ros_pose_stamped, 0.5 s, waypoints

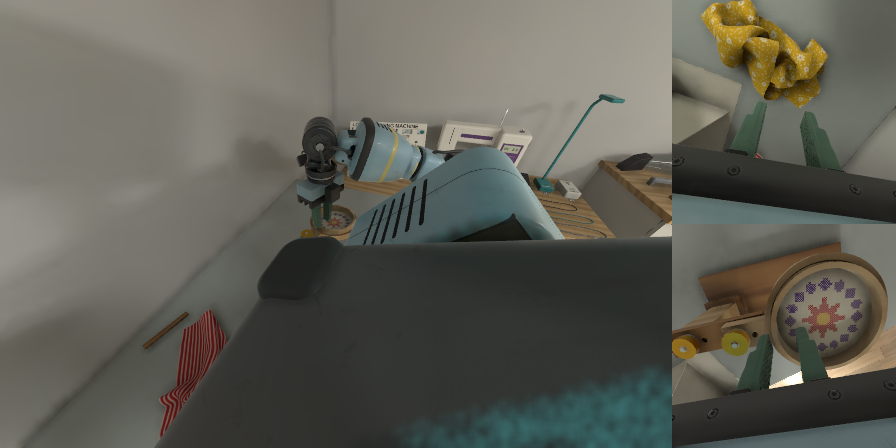R 299 -494 230, 1 1 -100, -36 -93 -1, 26. L 391 267 217, 1 0 -100, 99 16 0, 38. Base. Head -70 40. Camera 114 -80 598, 26 -72 -65, -94 -34 0
right_pose: {position: {x: 0.2990, y: -0.4943, z: 0.2298}, orientation: {x: -0.983, y: 0.184, z: -0.006, w: 0.006}}
right_gripper: {position: 0.0263}
left_pose: {position: {x: 0.3908, y: 0.2668, z: 0.2167}, orientation: {x: 0.647, y: 0.763, z: 0.001, w: 0.003}}
left_gripper: {position: 0.0383}
base: {forward: 0.0000, left: 0.0000, turn_left: 0.000}
head: {pan: -1.228, tilt: 0.703}

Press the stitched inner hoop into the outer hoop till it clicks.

right_pose: {position: {x: 0.3024, y: -0.4831, z: 0.2258}, orientation: {x: -0.983, y: 0.184, z: -0.006, w: 0.007}}
left_pose: {position: {x: 0.3907, y: 0.2667, z: 0.2166}, orientation: {x: 0.647, y: 0.763, z: 0.000, w: 0.003}}
base: {forward: 0.0000, left: 0.0001, turn_left: 0.000}
head: {pan: -1.225, tilt: 0.704}
